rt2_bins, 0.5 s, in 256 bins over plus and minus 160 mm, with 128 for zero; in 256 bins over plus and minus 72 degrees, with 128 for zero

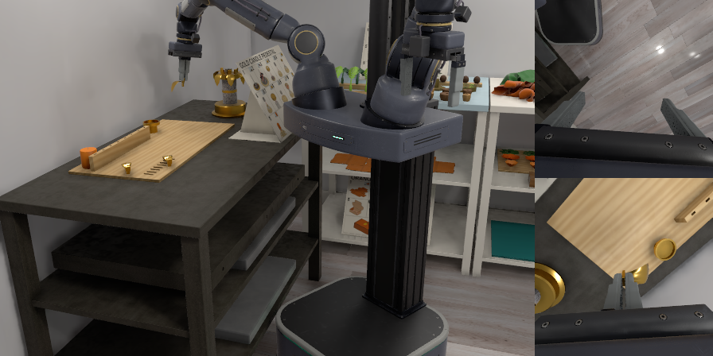R 200 -711 190, 16 -1 -99, 98 -6 16, 4. L 311 439 328, 0 0 -100, 9 100 0, 110. Base. Camera 1226 1123 581, -57 -74 -35, -79 61 -3

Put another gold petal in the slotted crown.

0 39 75 146 128 137 104 255 128 128 128 128 128 128 0 128 128 128
